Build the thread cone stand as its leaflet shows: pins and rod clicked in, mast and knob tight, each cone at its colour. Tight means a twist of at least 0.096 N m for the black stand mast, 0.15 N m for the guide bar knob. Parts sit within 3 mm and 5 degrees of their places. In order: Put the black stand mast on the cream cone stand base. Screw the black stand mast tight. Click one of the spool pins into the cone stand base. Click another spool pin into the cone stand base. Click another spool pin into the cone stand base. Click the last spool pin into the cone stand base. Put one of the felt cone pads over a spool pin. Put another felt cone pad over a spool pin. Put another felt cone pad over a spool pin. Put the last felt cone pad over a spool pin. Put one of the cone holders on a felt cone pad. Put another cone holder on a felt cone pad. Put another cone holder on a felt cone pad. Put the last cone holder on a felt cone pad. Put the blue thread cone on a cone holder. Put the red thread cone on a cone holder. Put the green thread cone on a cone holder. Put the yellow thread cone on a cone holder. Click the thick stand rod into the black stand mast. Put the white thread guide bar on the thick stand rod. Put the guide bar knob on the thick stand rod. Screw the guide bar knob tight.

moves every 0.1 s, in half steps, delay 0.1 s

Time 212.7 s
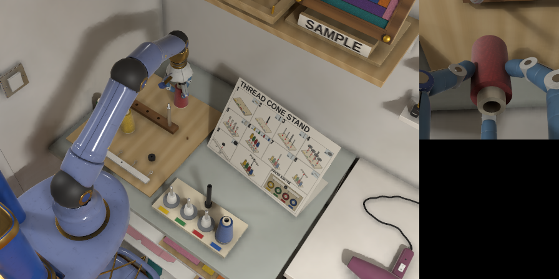C554 R491818538504600508463494593039t500475646i524514646m475514646e460724467

R524464395497502501500
R524466395499504502500
R524468395
R523470393497502501500
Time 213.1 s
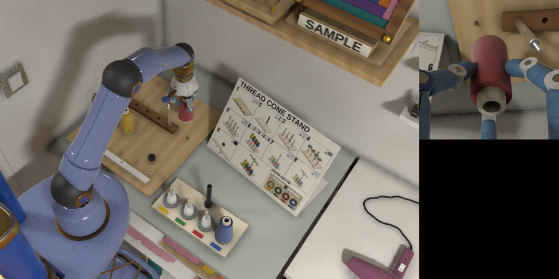C554 R496811515504600508466494594039t500475646i524514646m475514646e458710451

R523470393497504501500
R523472393
R523474393497502501500
R523476393497502501500
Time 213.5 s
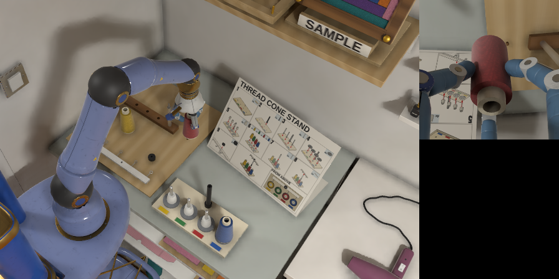C554 R500805492504600508467494594039t500475646i524514646m475514646e454701436

R523476393498504499500
R521478392498504499500
R522480390497504501500i487494495
R522484390
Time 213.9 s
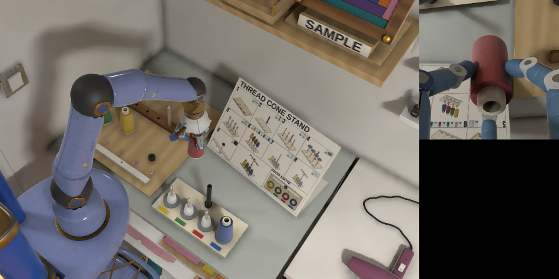C554 R505800469504600507470494595039t500475646i524514646m475514646e446696425

R522486390497502501500
R522490390498504499500
R520494389
R519502391497504501500
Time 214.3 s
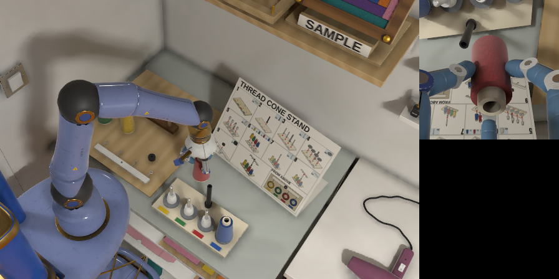C554 R510798445504600507472494596039t500475646i524514646m475514646e441694418

R519512397
R516524420
R512532444500502500500
R506528470
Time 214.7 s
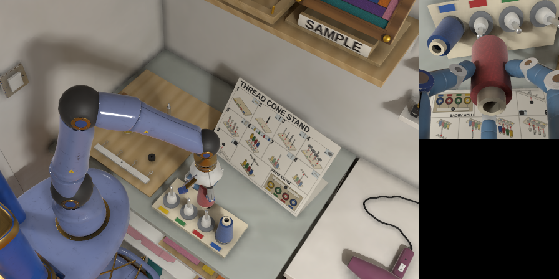C554 R513800427504600507474494596039t500475646i524514646m475514646e442694414

R503520488
hold
R500502500
hold
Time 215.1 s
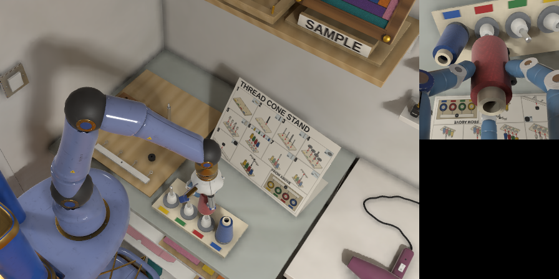C554 R513805423504600507474494596039t500475646i524514646m475514646e445695413

hold
R503508499498500499500
R504518495497500501500
R503524497
R503526499
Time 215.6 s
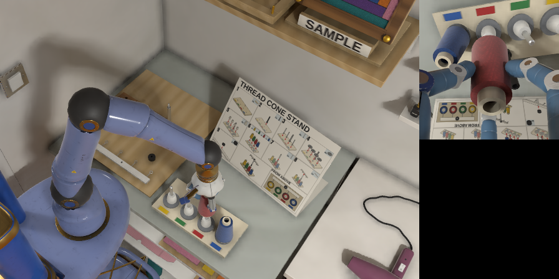C554 R514808422503600506474495597039t500475646i524514646m475514646e447695413

R500538500
R500552500
R500560500
R500560500
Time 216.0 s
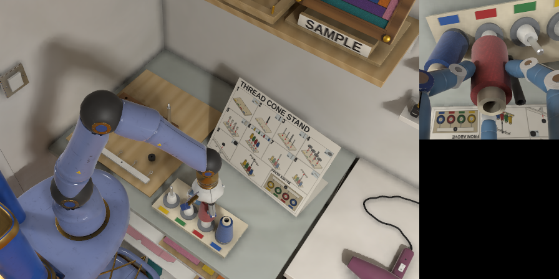C554 R514816422503600506474495597039t500475646i524514646m475514646e453697414

R498554499
R498546499
R500532500
R500520500
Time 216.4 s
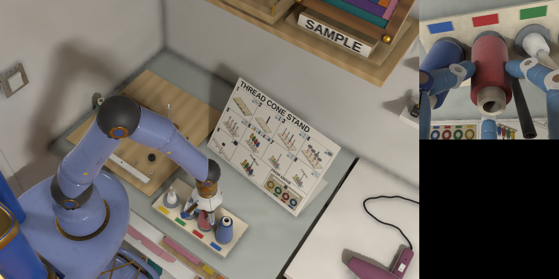C554 R514829422503600505474495597039t500475646i524514646m475514646e462701414

R500510500
Ri488492495m512494496
hold
hold
R500500500
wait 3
R500500500
hold
hold
